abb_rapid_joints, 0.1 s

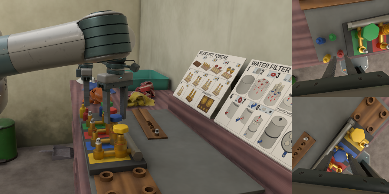R joints 105 35 -101 118 -80 82 -39, 516 -133 957, 0 0 -100, -87 -50 0, 64. L joints 93 45 -89 134 94 -91 -94, 440 183 931, 0 0 -100, -5 -100 0, 32. Torso joints 650. Base. Camera 344 -1045 1277, 29 92 -25, 96 -29 4
T_ROB_R: MoveAbsJ [105.5,34.9,-101.1,117.9,-79.9,82.2,-39.0], vmax, fine, tool0;
T_ROB_R: g_MoveTo 64.0;
T_ROB_L: MoveAbsJ [93.0,44.9,-88.6,133.5,93.9,-91.0,-94.2], vmax, fine, tool0;
T_ROB_L: g_MoveTo 32.4;
Set_torso [649.8];
Set_base [0.0,0.0,0.0];

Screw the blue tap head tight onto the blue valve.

T_ROB_R: MoveAbsJ [103.9,35.2,-99.0,117.8,-80.4,84.0,-76.8], vmax, fine, tool0;
T_ROB_L: MoveAbsJ [93.1,44.9,-88.5,133.5,94.0,-91.1,-94.2], vmax, fine, tool0;
Set_base [0.1,0.0,0.0];
